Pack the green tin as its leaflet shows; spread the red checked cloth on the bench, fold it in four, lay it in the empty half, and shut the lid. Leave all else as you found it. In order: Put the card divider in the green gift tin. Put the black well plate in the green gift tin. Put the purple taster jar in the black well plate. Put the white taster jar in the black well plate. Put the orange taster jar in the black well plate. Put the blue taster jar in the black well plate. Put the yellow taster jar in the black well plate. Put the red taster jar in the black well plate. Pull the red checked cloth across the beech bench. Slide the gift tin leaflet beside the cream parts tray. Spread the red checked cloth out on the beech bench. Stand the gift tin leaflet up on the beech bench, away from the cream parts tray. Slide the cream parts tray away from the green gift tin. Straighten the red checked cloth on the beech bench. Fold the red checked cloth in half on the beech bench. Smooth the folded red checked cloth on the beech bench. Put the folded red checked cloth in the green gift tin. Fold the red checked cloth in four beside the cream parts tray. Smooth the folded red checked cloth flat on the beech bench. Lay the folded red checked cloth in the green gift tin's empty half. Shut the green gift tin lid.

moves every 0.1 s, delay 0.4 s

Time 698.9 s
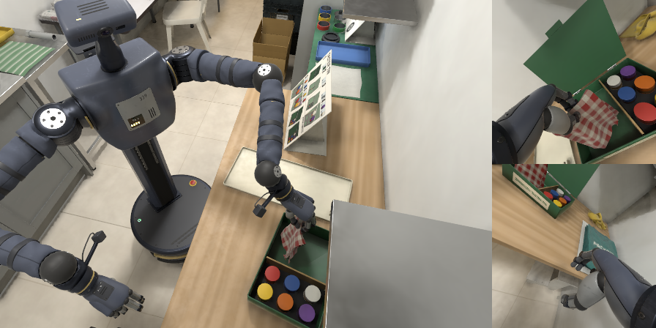C554 R415716293500600500592500460060t515509624i523584625m506584626r490540566l479539560e317660328 L539703342508600496410509543000t519453620i525439625m506442624r490457556l478458551e516636434

L498511501500500499500
L502512499500500498500
L506512497499500498500
L508513496499500498500
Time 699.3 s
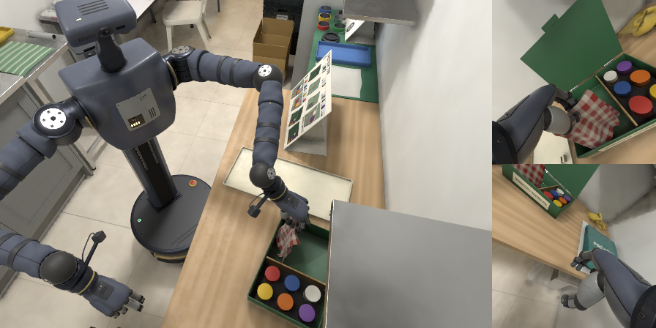C554 R415716293500600500592500460060t515509624i523584625m506584626r490540566l479539560e317660328 L536707344508600496410509543000t519453620i525439625m506442624r490457556l478458551e516637434

L509514496499500497500
L511514495498500497500
L512515495498500497500
L513515494498500496500
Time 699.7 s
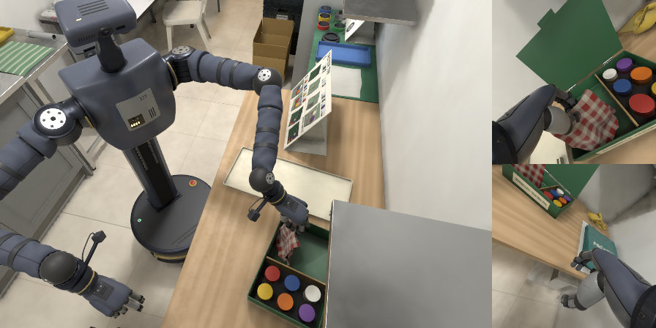C554 R415716293500600500592500460060t515509624i523584625m506584626r490540566l479539560e317660328 L537712343510599495411511543000t519453620i525439625m506442624r490457556l478458551e516639433

L514516493498500496500
L515517492498500496500e494511491
L515517493498500496500
L515516493497500495500
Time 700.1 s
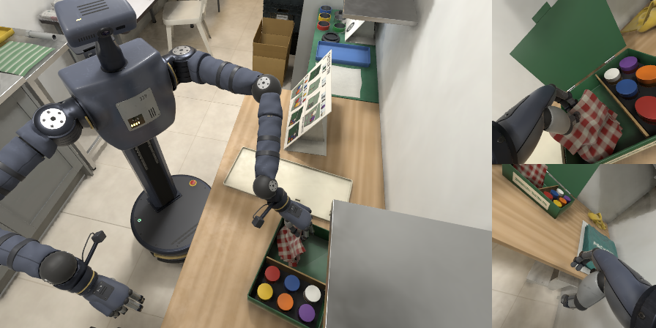C554 R415716293500600500592500460060t515509624i523584625m506584626r490540566l479539560e317660328 L542718341515599493411516543000t519453620i525439625m506442624r490457556l478458551e515644431

L515517494497500495500
L515517493498500496500
L515517493498500496500
L515516493498500495500
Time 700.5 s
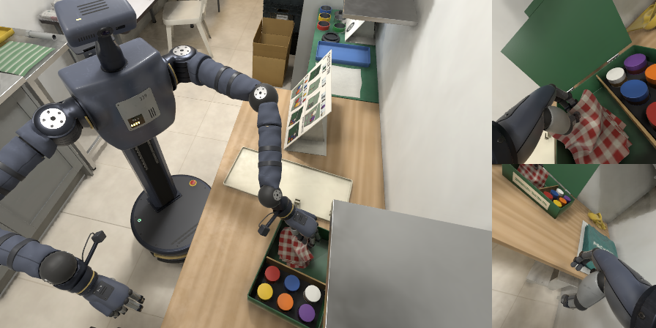C554 R415716293500600500592500460060t515509624i523584625m506584626r490540566l479539560e317660328 L549725337520597490412522543000t519453620i525439625m506442624r490457556l478458551e513650427

L514516493497500495500e490523492
L513515493497500496500e489524493
L513514494498500496500
L512511495498500495500
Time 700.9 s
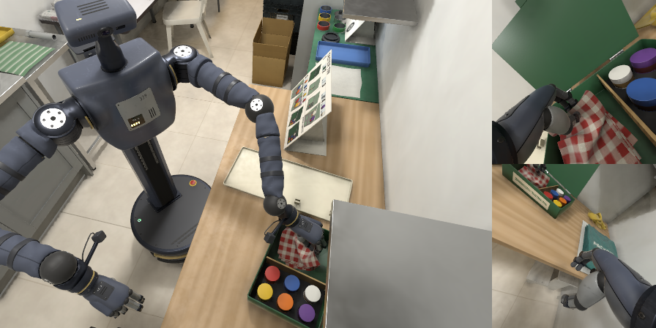C554 R415716293500600500592500460060t515509624i523584625m506584626r490540566l479539560e317660328 L555733334526596487414529542000t519453620i525439625m506442624r490457556l478458551e510657423

L511510495497500495500
L510509495497500496500
L509508495498500496500
L505505497
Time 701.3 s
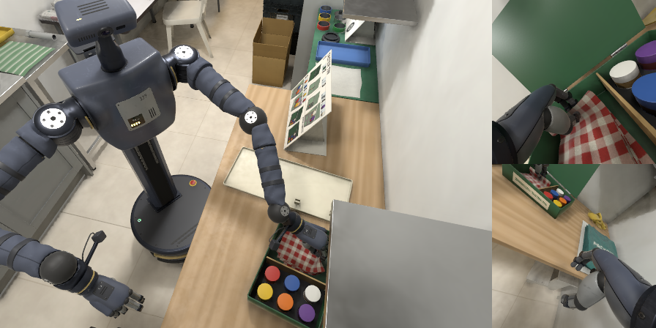C554 R415716293500600500592500460060t515509624i523584625m506584626r490540566l479539560e317660328 L562739331532593485416536541000t519453620i525439625m506442624r490457556l478458551e505667420

hold
L501499501
hold
hold
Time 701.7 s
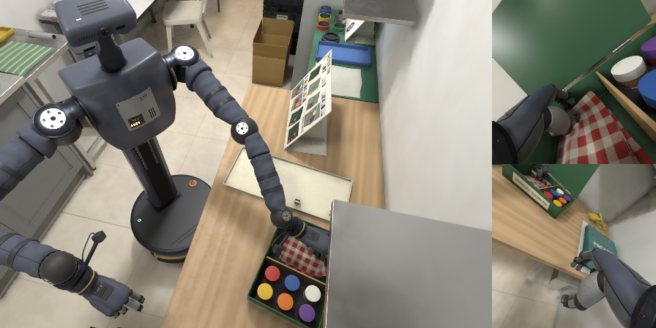C554 R415716293500600500592500460060t515509624i523584625m506584626r490540566l479539560e317660328 L566742329537591482418542540000t519453620i525439625m505442624r490457556l478458551e498674415

hold
Lt500484492i496515494
L499499500501500502500t498493497i497509497m500506497r500502502l500501501
L499499500501500503500t497509503i499501499m501498500r500502504l501501503
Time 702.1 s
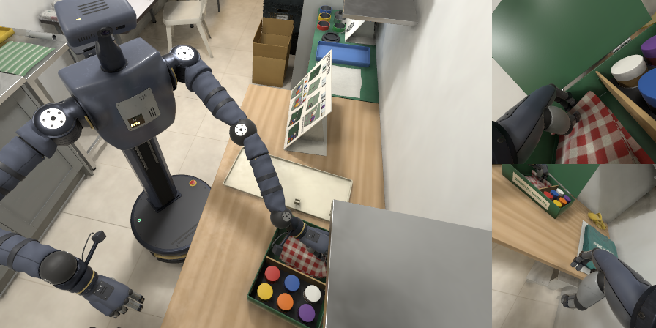C554 R415716293500600500592500460060t515509624i523584625m506584626r490540566l479539560e317660328 L566742329538591482418542540000t519453620i525439625m505442624r490457556l478458551e497675415

L500498500501500504500t497518504i500496500m501493501r500502509l501502507
L500497500502500503500t497519504i501495500m501492501l501502507
L501495500502500502500
L500492500t500504501m500498501r500500502
L500488501
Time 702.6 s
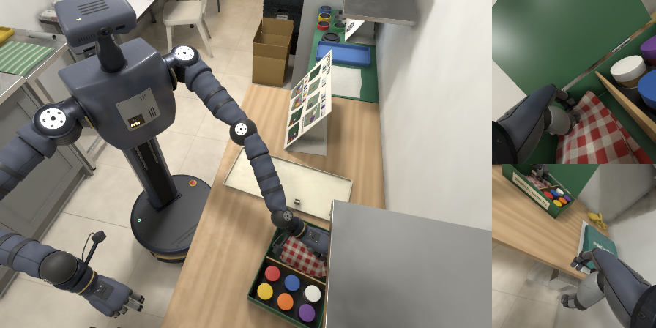C554 R415716293500600500592500460060t515509624i523584625m506584626r490540566l479539560e317660328 L565742329535592483417539540002t517457622i523440625m506441624r490459559l479459553e497675415

L500485501
L499483501m500501500
L498480502500500501500
L496476504
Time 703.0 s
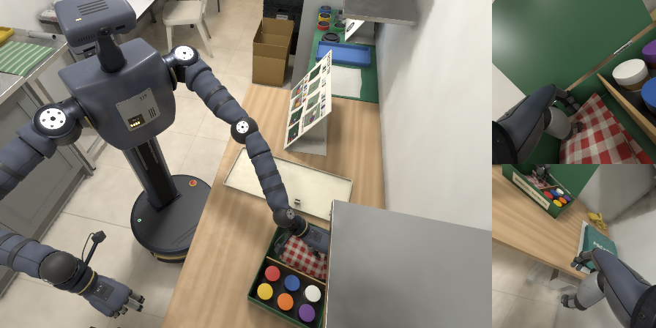C554 R415716293500600500592500460060t515509624i523584625m506584626r490540566l479539560e317660328 L566740329533593485416536541023t515473625i524435625m507434625r490459566l479461559e498673415

L494472507e519472515
L492469512500500501500
L494469519
L497472526501500501500
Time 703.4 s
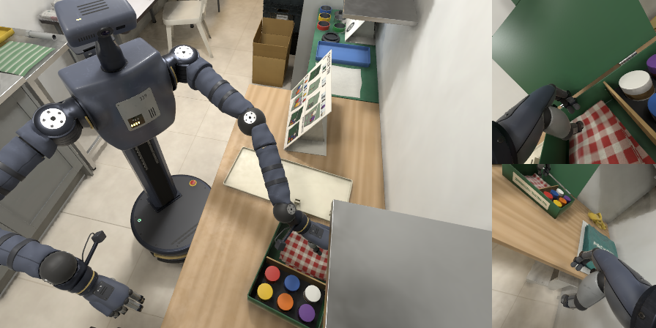C554 R415716293500600500592500460060t515509624i523584625m506584626r490540566l479539560e317660328 L565732330532593484416536541022t515472625i524435625m507435626r490460566l479461559e504667418

L502479534
Re500500500 L507486540e520481539
L510490543e518484541
L510491541e515488540
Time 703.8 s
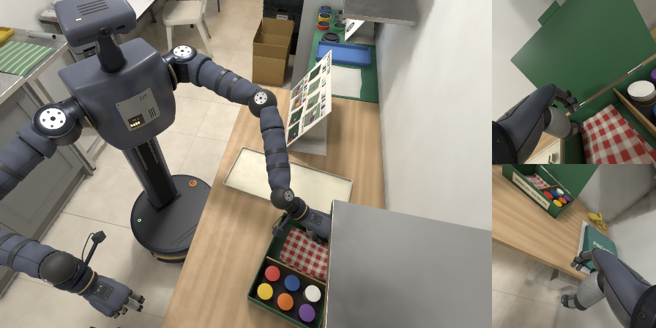C554 R415716293500600500592500460060t515509624i523584625m506584626r490540566l479539560e317660328 L562719336532593484416535541022t515472625i524435625m507435626r490460566l479461559e513655427

L508492533e510490533
L505495523
L502498511
hold
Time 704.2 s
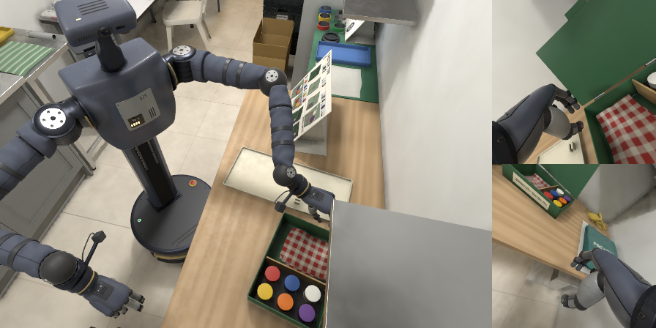C554 R415716293500600500592500460060t515509624i523584625m506584626r490540566l479539560e317659328 L565713353532594485416535541022t515472625i524435625m507435626r490460566l479461559e521647443

hold
hold
L502499501497499502500
L503498501493498504500
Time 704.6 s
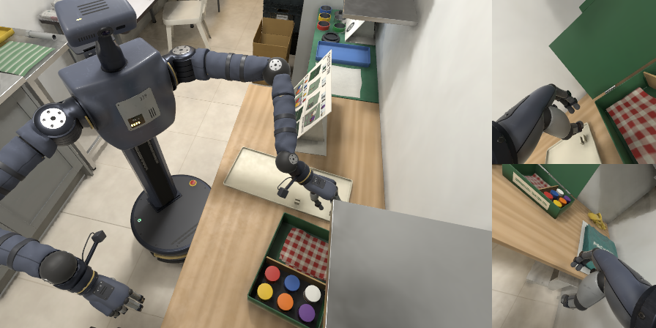C554 R415716293500600500592500460060t515509624i523584625m506584626r490540566l479539560e317660328 L567711361531594485416535541022t515472625i524435625m507435626r490460566l479461559e524644454

L505497500488497505500
L506496499485496506500
L508496500483496507500
L507496499483496507500
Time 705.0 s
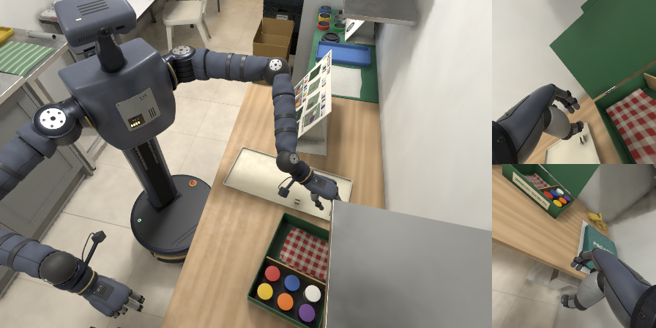C554 R415716293500600500592500460060t515509624i523584625m506584626r490540566l479539560e317660328 L567710361530594483415534539022t515472625i524435625m507435626r490460566l479461559e525644454

L507496500483496507500e502508512
Re500501500 L507496500483496507500e501508511
L507496499483496506500e501510510
L507496499483495506500
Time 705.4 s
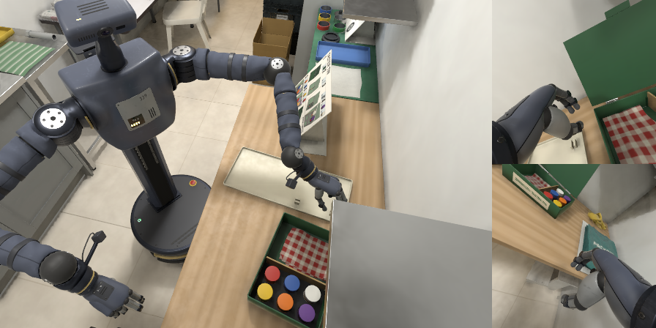C554 R415716293500600500592500460060t515509624i523584625m506584626r490540566l479539560e317660328 L570709360523590463410533527022t515472625i524435625m507435626r490460566l479461559e526647460

L507497499483495507500
L508498499483496507500
L508497499483496507500
L508497498483496507500
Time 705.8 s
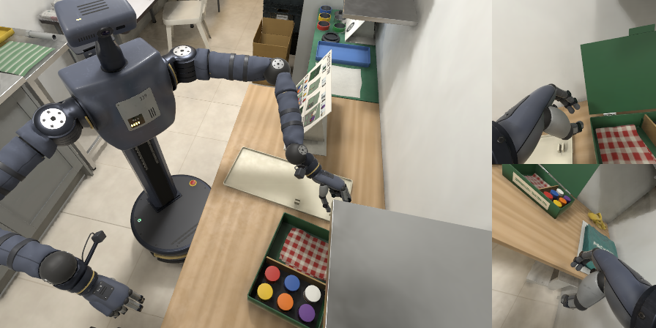C554 R415716293500600500592500460060t515509624i523584625m506584626r490540566l479539560e317660328 L572707359517581443405529513022t515472625i524435625m507435626r490460566l479461559e526651465

L509497497483496507500
L510497496483496507500
L511497495483495507500e495524501
L514497495483495506500e494528497
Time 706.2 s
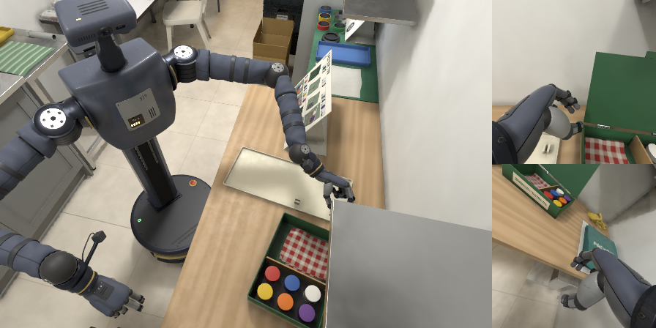C554 R415716293500600500592500460060t515509624i523584625m506584626r490540566l479539560e317660328 L575705357514566426402521500022t515472625i524435625m507435626r490460566l479461559e526658468

L518498493484496506500e492528493
L521498491486497506500e492525486
L522499491491497504500e492518482
L519500491495498501500e494511481
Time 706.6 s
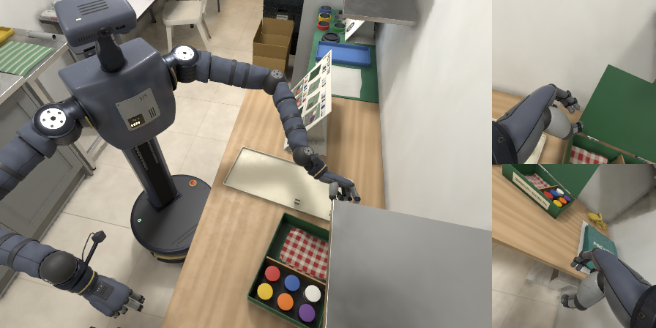C554 R415716293500600500592500460060t515509624i523584625m506584626r490540566l479539560e317660328 L580703355513547413401509490022t515472625i524435625m507435626r490460566l479461559e525666469

L511500494e496505487
Le498503496
hold
hold
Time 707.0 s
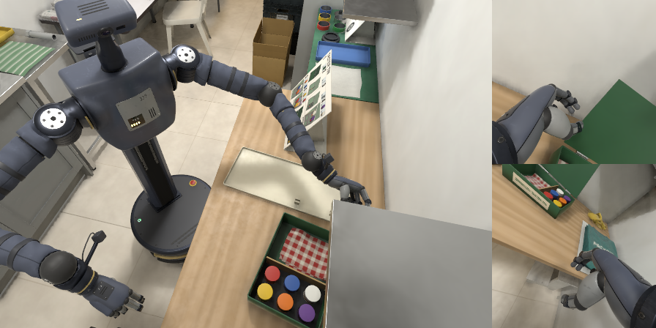C554 R415716293500600500592500460060t515509624i523584625m506584626r490540566l479539560e317660328 L589702351514532406401500485022t515472625i524435625m507435626r490460566l479461559e522676463

L501500488
L500502477e492505473
L496501474e490508473
L493501481e492509481
